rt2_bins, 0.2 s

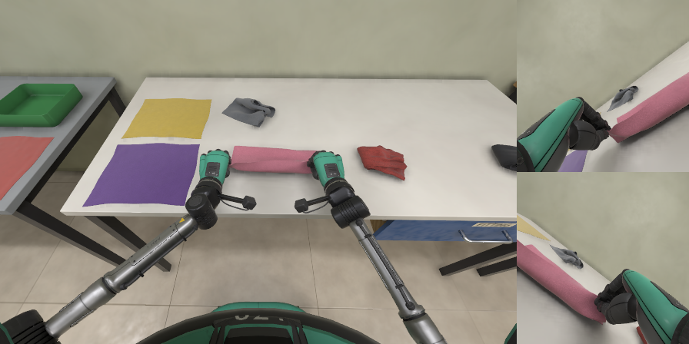R 525 -164 849, 63 7 -77, 77 8 64, 0, tips 14 46 122, 22 49 125, 3 51 126, -13 47 121, -27 49 110. L 526 98 855, 64 -3 -77, -76 3 -64, 0, tips 14 -46 123, 22 -51 126, 5 -46 124, -12 -47 122, -27 -49 109. Base. Head 0 49. Camera 104 0 1359, 61 0 -79, 0 -100 0

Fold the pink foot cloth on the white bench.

0 125 128 126 128 128 128 255 128 128 128 128 128 128 128 128 128 128 128 128 128 128 128 126 129 126 128 128 128 255 128 128 128 128 128 128 128 128 128 128 128 128 128 128 128 128 128 128 128 128
